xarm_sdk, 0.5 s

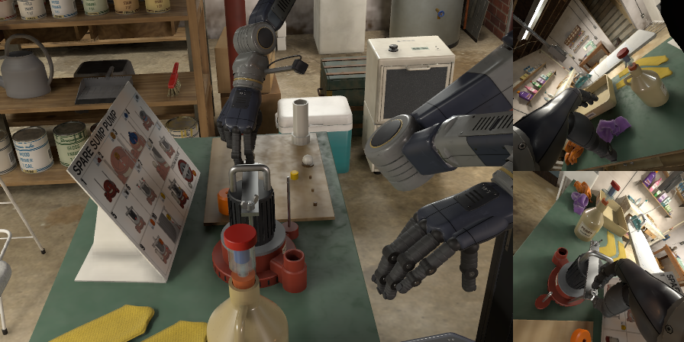R 511 -110 204, 0 0 -100, 49 87 0, 14, tips 11 33 123, 23 57 124, 6 68 126, -11 43 56, -22 42 51. L 390 428 311, 26 8 -96, -96 1 -26, 96, tips 15 12 123, 21 -106 124, 4 -106 125, -13 -107 122, -28 -104 102. Base. Camera 669 916 789, -14 -85 -51, -98 19 -5
right.set_servo_cartesian([511.0, -110.0, 203.9, 179.8, 0.2, 150.8])
right.set_gripper_position(125)
right.move_thumb(10.8, 33.4, 122.5)
right.move_index(23.2, 57.1, 123.7)
right.move_middle(6.1, 67.9, 126.3)
right.move_ring(-10.5, 43.3, 55.6)
right.move_little(-21.8, 41.7, 50.7)
left.set_servo_cartesian([389.9, 428.0, 310.8, -164.7, 4.9, -89.5])
left.set_gripper_position(850)
left.move_thumb(15.1, 12.0, 123.1)
left.move_index(21.1, -105.7, 124.2)
left.move_middle(4.0, -106.2, 125.3)
left.move_ring(-12.5, -106.9, 121.5)
left.move_little(-28.1, -104.4, 102.2)
base.move(0.0, 0.0, 0.0)

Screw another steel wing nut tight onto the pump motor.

right.set_servo_cartesian([506.1, -109.8, 204.4, 180.2, 0.1, 151.8])
right.set_gripper_position(48)
right.move_thumb(15.2, 37.9, 122.3)
right.move_index(23.0, 56.3, 124.2)
right.move_middle(5.9, 58.6, 123.0)
right.move_ring(-10.5, 42.3, 57.6)
right.move_little(-21.8, 41.7, 51.7)
left.set_servo_cartesian([389.2, 427.1, 311.5, -164.6, 4.9, -89.5])
base.move(0.0, 0.1, 0.0)
